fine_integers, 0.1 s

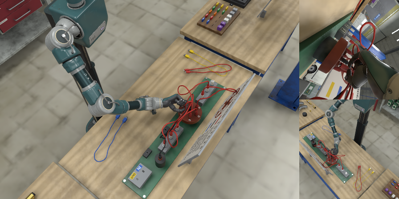R 609 30 931, 99 -14 1, 14 99 3, 0, tips 16 37 107, 20 54 109, 6 45 63, -10 43 55, -22 42 51. Base. Camera 835 -660 2181, -30 44 -85, 87 49 -5
60939,3028,93105,1328,15591,-876,0,1621,3689,10668,2034,5361,10867,624,4528,6275,-1012,4317,5538,-2186,4173,5065,0,0,0

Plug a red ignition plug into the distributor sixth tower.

60950,2885,92846,1324,15624,-890,0,2021,5589,9468,2334,3661,9567,626,4528,6290,-1074,4372,5536,-2142,4135,5075,2,2,0
